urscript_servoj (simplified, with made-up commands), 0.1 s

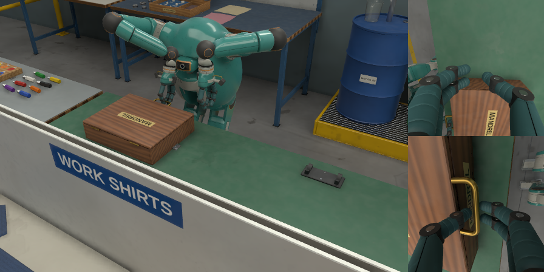R joints 129 36 -99 137 -103 71 133, 314 -18 77, 32 -1 -95, -95 3 -32, 11, tips 0 -15 145, 12 13 146, -12 14 146. L joints 129 87 -98 107 -67 88 41, 451 305 217, -1 0 -100, 100 -3 -1, 18, tips 0 18 146, 12 -17 147, -12 -17 147. Torso joints 440. Base. Camera 1636 1019 983, -71 -44 -56, -52 86 -2
right: servoj([2.2544, 0.6203, -1.7345, 2.3983, -1.7922, 1.2467, 2.3187])
right: rq_move(232)
right: set_thumb([0.000, -0.015, 0.145])
right: set_index([0.012, 0.013, 0.146])
right: set_middle([-0.012, 0.014, 0.146])
left: servoj([2.2484, 1.5252, -1.7140, 1.8708, -1.1757, 1.5434, 0.7229])
left: rq_move(218)
left: set_thumb([0.000, 0.018, 0.146])
left: set_index([0.012, -0.017, 0.147])
left: set_middle([-0.012, -0.017, 0.147])
set_torso([0.440])
set_base([0.000, 0.000, 0.0000])

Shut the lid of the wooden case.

right: servoj([2.2838, 0.6337, -1.7068, 2.4133, -1.7451, 1.2529, 2.3149])
right: rq_move(208)
right: set_thumb([0.000, -0.021, 0.145])
right: set_index([0.012, 0.019, 0.146])
right: set_middle([-0.012, 0.020, 0.147])
left: servoj([2.2475, 1.5249, -1.7144, 1.8709, -1.1760, 1.5427, 0.7229])
left: set_thumb([0.000, 0.019, 0.146])
left: set_middle([-0.012, -0.018, 0.147])
